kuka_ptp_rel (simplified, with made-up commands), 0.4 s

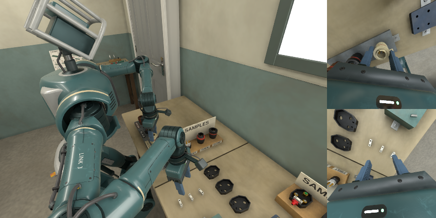R joints 94 102 -105 139 -110 82 -91, 278 -397 80, 12 -13 -98, -76 -65 0, 60. L joints 94 -5 -103 105 -90 76 -108, 278 -97 69, 0 0 -100, -62 -79 0, 44. Torso joints 338. Base. Camera 103 -684 598, 33 79 -53, 90 -43 -8

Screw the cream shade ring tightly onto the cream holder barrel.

L: PTP_REL {A1 0.03, A2 0.19, A3 -0.02, A4 0.22, A5 -0.06, A6 -0.09, A7 -0.19}
L: GRIP(54.3)
